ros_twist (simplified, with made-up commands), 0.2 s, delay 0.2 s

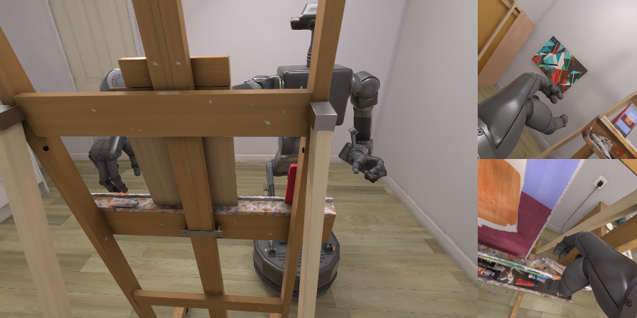R 572 -611 1051, -8 13 -99, 96 -26 -11, 50, tips 15 15 125, 24 79 126, 6 80 126, -10 40 66, -21 39 60. L 428 61 958, 74 -67 0, -66 -73 -17, 30, tips 15 -24 124, 24 -69 126, 6 -69 125, -10 -41 66, -22 -39 59. Camera 1075 -351 1341, -90 1 -44, 3 100 -3

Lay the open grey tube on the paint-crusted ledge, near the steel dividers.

right_twist: {linear: {x: -0.187, y: 0.048, z: 0.056}, angular: {x: 0.00, y: 0.00, z: 0.00}}
right_gripper: {position: 0.060}
right_thumb: {thumb_x: 0.000, thumb_y: 0.000, thumb_z: 0.000}
right_index: {index_x: 0.000, index_y: 0.000, index_z: 0.000}
right_middle: {middle_x: 0.000, middle_y: 0.000, middle_z: 0.000}
right_ring: {ring_x: 0.000, ring_y: 0.000, ring_z: 0.000}
right_little: {little_x: 0.000, little_y: 0.000, little_z: 0.000}
left_twist: {linear: {x: 0.000, y: 0.000, z: 0.000}, angular: {x: 0.00, y: 0.00, z: 0.00}}
left_gripper: {position: 0.030}
left_thumb: {thumb_x: 0.000, thumb_y: 0.000, thumb_z: 0.000}
left_index: {index_x: 0.000, index_y: 0.000, index_z: 0.000}
left_middle: {middle_x: 0.000, middle_y: 0.000, middle_z: 0.000}
left_ring: {ring_x: 0.000, ring_y: 0.000, ring_z: 0.000}
left_little: {little_x: 0.000, little_y: 0.000, little_z: 0.000}
